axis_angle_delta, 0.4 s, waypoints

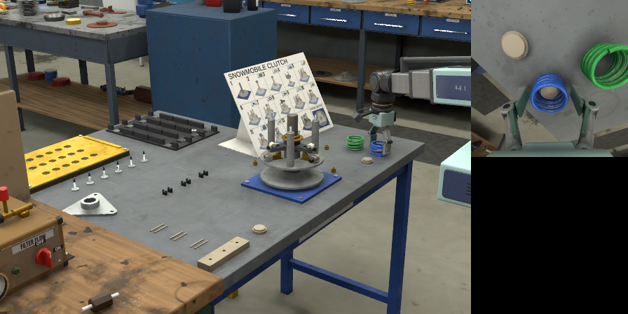R 578 -366 22, 0 0 -100, 86 -50 0, 72. Base. Camera -333 1516 795, 59 -72 -36, -78 -62 -2

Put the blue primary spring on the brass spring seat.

rotation: 0.19 -0.16 0.97 0.6; gripper: 4.4
base: 0.0 0.1 0.0
